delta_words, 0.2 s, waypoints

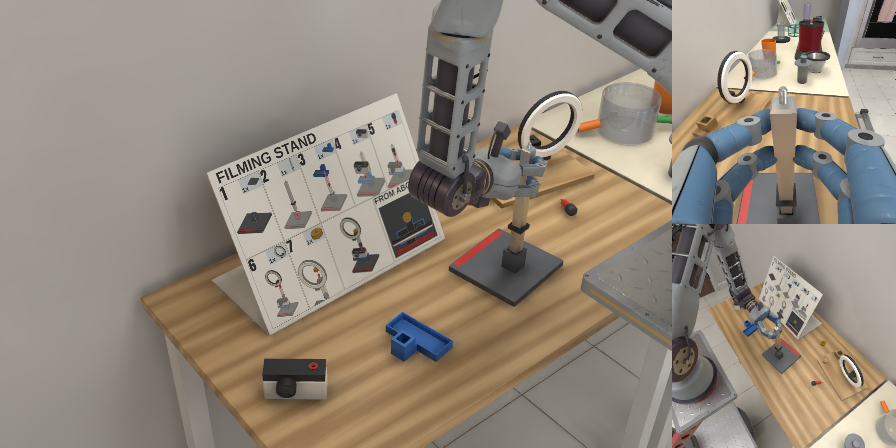R 304 797 1202, 65 34 67, 72 -1 -69, 11, tips 18 -13 145, 18 14 145, -18 14 145, -18 -13 145. Camera 1030, -1 60 80, 100 2 0

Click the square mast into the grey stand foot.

R down 5 close 11t500530482i500459473m500458472r500540473
